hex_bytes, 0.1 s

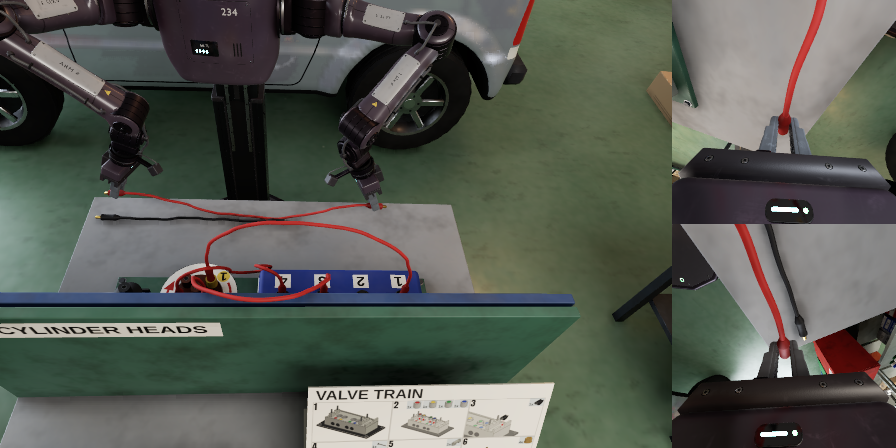R -506 929 810, -36 93 -9, -21 -18 -96, 15. L 184 930 817, 37 93 -8, -26 18 95, 15. Base. Camera 1001, 7 78 62, 100 -8 0

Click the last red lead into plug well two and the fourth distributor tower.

85A85872B7C88FD929FF58167927468438E76C1FF6800800800
